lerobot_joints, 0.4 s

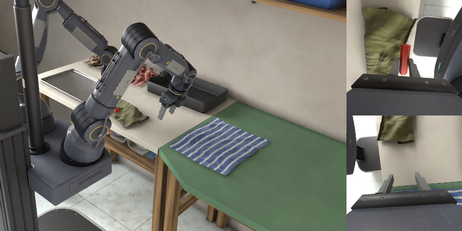R joints 13 16 1 106 0 57 -102, 413 -249 99, 0 34 -94, 100 0 0, 60. L joints -27 33 13 114 -29 52 -29, 341 6 67, 0 0 -100, -100 1 0, 24. Torso joints 417. Base. Camera -753 -1172 919, 70 53 -49, 63 -77 7
{"right_j1.pos": 12.9, "right_j2.pos": 16.2, "right_j3.pos": 1.2, "right_j4.pos": 106.3, "right_j5.pos": -0.4, "right_j6.pos": 57.2, "right_j7.pos": -101.6, "right_grip.pos": 54, "left_j1.pos": -27.3, "left_j2.pos": 32.6, "left_j3.pos": 13.2, "left_j4.pos": 113.7, "left_j5.pos": -29.0, "left_j6.pos": 51.6, "left_j7.pos": -29.3, "left_grip.pos": 22, "t1.pos": 416.8, "forward.pos": 0.0, "left.pos": 0.0, "turn_left.pos": 0.0}

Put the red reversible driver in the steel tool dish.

{"right_j1.pos": 12.9, "right_j2.pos": 16.2, "right_j3.pos": 1.2, "right_j4.pos": 106.3, "right_j5.pos": -0.4, "right_j6.pos": 57.2, "right_j7.pos": -101.6, "right_grip.pos": 54, "left_j1.pos": -18.9, "left_j2.pos": 26.5, "left_j3.pos": 12.1, "left_j4.pos": 115.5, "left_j5.pos": -28.7, "left_j6.pos": 52.9, "left_j7.pos": -39.2, "left_grip.pos": 13, "t1.pos": 416.8, "forward.pos": 0.0, "left.pos": -0.3, "turn_left.pos": 0.0}
